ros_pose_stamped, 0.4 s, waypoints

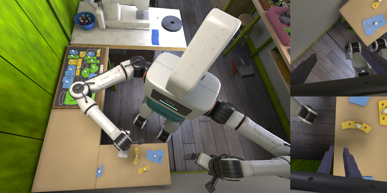R 408 -95 72, 0 -1 -100, 89 46 -1, 26. L 301 279 200, 0 0 -100, 0 -100 0, 128. Base. Camera 440 -27 958, -39 -14 -91, -51 86 9
right_pose: {position: {x: 0.4084, y: -0.0953, z: 0.0719}, orientation: {x: 0.520, y: 0.854, z: -0.003, w: 0.000}}
right_gripper: {position: 0.0262}
left_pose: {position: {x: 0.3006, y: 0.2794, z: 0.2001}, orientation: {x: -1.000, y: 0.000, z: 0.000, w: 0.001}}
left_gripper: {position: 0.1280}
base: {forward: 0.0000, left: 0.0000, turn_left: 0.000}

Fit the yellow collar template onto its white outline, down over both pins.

right_pose: {position: {x: 0.4203, y: -0.0170, z: 0.0568}, orientation: {x: 0.519, y: 0.855, z: 0.001, w: 0.001}}
left_pose: {position: {x: 0.3005, y: 0.2795, z: 0.1999}, orientation: {x: -1.000, y: 0.000, z: 0.000, w: 0.000}}
